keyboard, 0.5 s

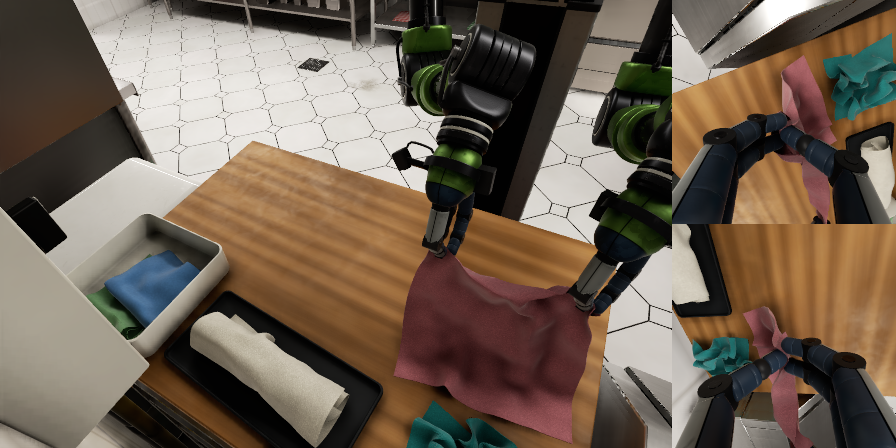R 115 430 354, -4 98 -19, 55 18 81, 0, tips 0 -6 141, 12 6 144, -12 6 144. L 270 429 262, -12 98 -14, -81 -18 -56, 0, tips 0 5 142, 12 -6 144, -12 -6 144. Base. Camera 600, -5 72 69, 100 7 0

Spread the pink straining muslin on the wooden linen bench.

R> a38 r59 k4 j2 L> a25 r59 s6 k4 q2 j3
